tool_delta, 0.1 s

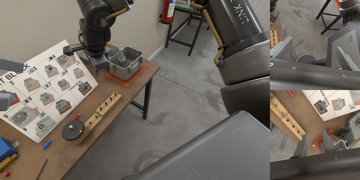R -173 381 432, -27 93 25, -52 -36 78, 34. L -192 144 140, 78 57 26, 47 -26 -84, 110. Base. Camera 623, 0 77 64, 100 0 0

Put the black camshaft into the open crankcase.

R543471505502504493500 L500500499 B500500500
